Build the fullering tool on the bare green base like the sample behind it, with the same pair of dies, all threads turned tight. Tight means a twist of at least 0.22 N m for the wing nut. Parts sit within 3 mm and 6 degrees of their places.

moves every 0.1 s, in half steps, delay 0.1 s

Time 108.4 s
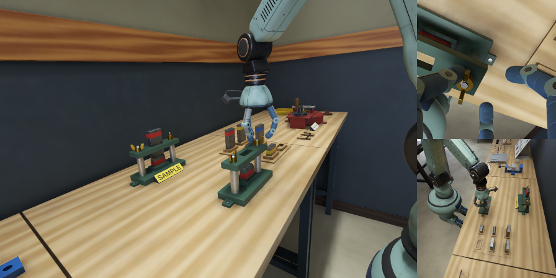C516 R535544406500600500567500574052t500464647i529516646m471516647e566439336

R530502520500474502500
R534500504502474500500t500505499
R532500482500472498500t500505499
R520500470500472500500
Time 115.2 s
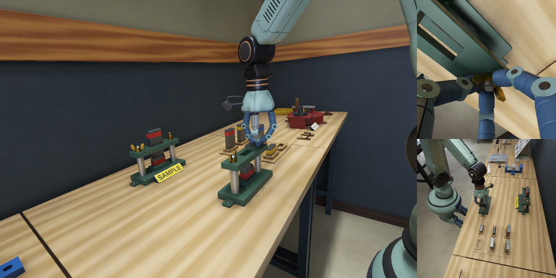C516 R535547398501600500543500590011t500486643i518505644m493504640e567438333

R492502504500514500500t501517489i467491479m512490491
R492502504500512500500t501517489i467491478
R492502504500512500500t501517489
R492502504500512500500t501517490m511490492
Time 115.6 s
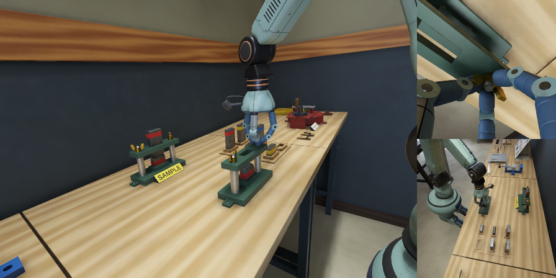C516 R535547398500600500551500586011t500486643i518506644m493504640e567438333

R492502506500510500500t502517490i466491478
R498500502500498500500t502517490
Rt502517490i466492478m510490493
Rt502517489
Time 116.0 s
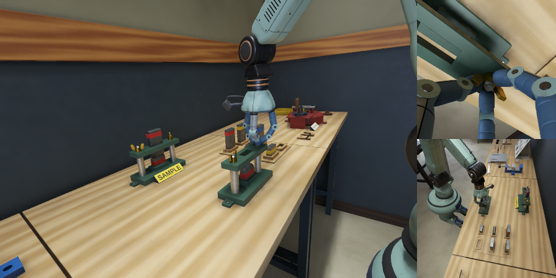C516 R535547398500600501551499586011t500486643i518506644m493504640e567438333

Rt502517490i465491477
Rt502517490
R496502502498496500500t501511494i477491487m507494496
R492500506498482502500t500503499i494498498m502498499
R490496508498470502500t500498500i501500500m499501500
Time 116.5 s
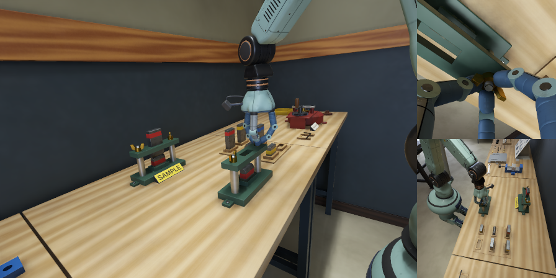C516 R535547398501600500550499587011t500486643i518507644m493504641e567438333

R490494506500470502500t500497500i503501500m498502500
R492484504500476502500t500500499i501500500m501501500
R492466504500486500500t500499499i502501500m500502500
R494452508504490502500t500492500i506504501m490506502
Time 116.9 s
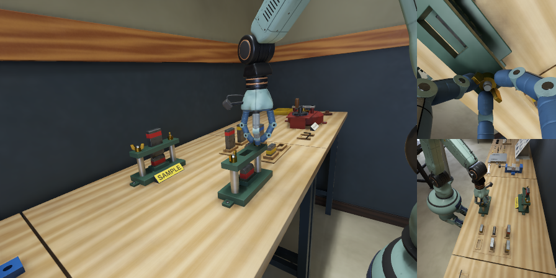C516 R534545398500600500531500595017t500482644i519508644m490505641e567438333

R494446518516482508500t500488502i507506502m486508504
R494450528526472514500m487508504
R492462540536468516500t500495502i503504501m491505503
R490474550544468516500
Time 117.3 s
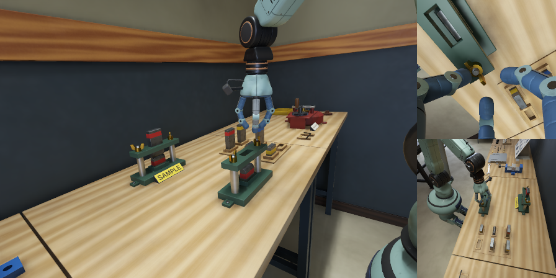C516 R532534404492599513515488598040t500470646i526513646m478513645e572435324

R488484558548468514500m497502501
R485490568550466508500m498501501
R481496584548462500500t500499500
R477502598540458490500
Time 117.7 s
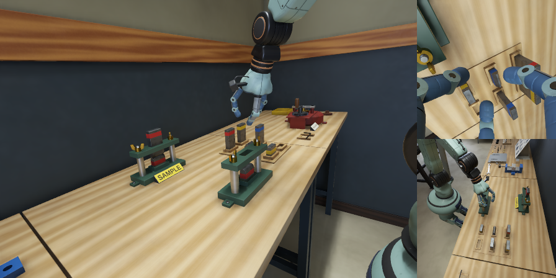C516 R530530416479589540496459591044t500470646i526515646m474515646e574435321

R475508606522458478500
R473514606504458470500
R473518602484458466500
R477520592472464464500
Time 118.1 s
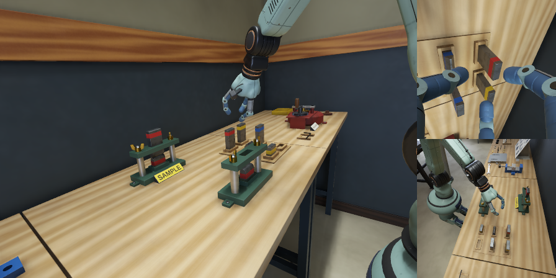C516 R524531438477585547461448576045t500469646i526515646m474515647e567439337

R481524582466466466500
R483526572462468470500
R483530564462472476500
R486534554466474482500
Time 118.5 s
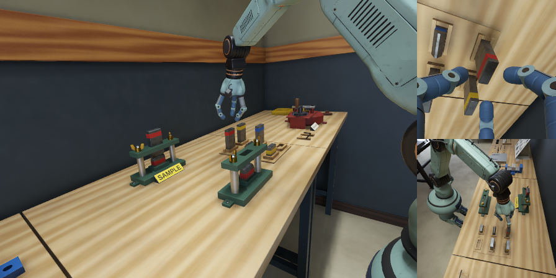C516 R520537457493599515430485570045t500469646i526515646m474515647e554462373

R490536534478482490500
R496530518490490496500
R498514506
hold
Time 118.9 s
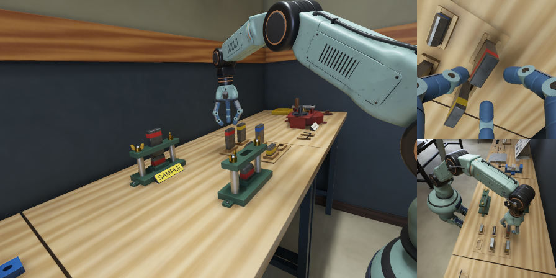C516 R519544463500600499422500562045t500469646i526515646m474515647e551476383

hold
R498520498
R496540496502502500500
R496552496
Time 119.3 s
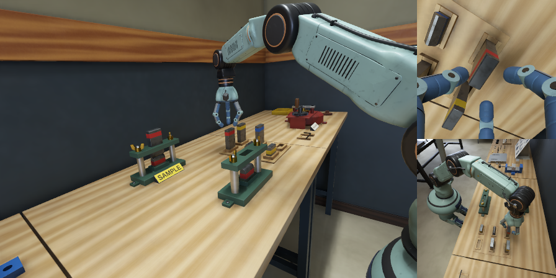C516 R519547463500600500422500562045t500469646i526515646m474515647e551476383

R498552498t500506500i495497500m505497500
R500542500t500512500i490494500m511494500
R500528500t500512500i490494500m511494500
R500514500t500502499i497498499m504498498
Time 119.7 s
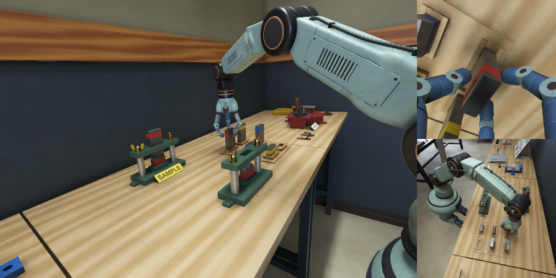C516 R518557463500600500422500562031t500476647i520511647m480512647e550478384

Rt500508495i489494493m511493493
Rt500517491i480488487m519488487
Rt500524487i474484481m526484481
Rt500525486i481485486m519485485
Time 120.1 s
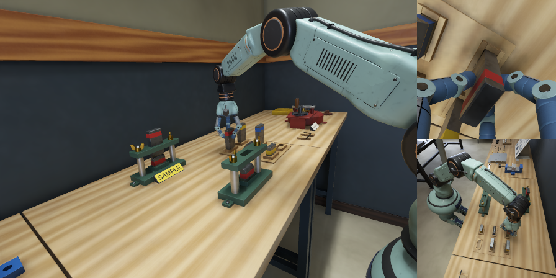C516 R518559463500600500422500562013t500478645i507508641m493508641e550478384

Rt500528484i486485489m514485488
Ri487485490m513484489
Ri488484489
Rt500528484i488483489m513483488
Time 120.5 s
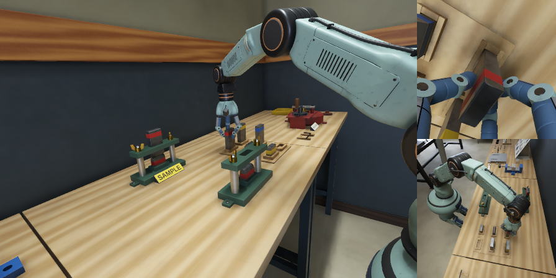C516 R518559463500600500422499562011t500479645i506508641m494508641e550478384

R500500500
R500488500t500527485i489482489m512482488
R500468498
R500448482t500528484m511482488
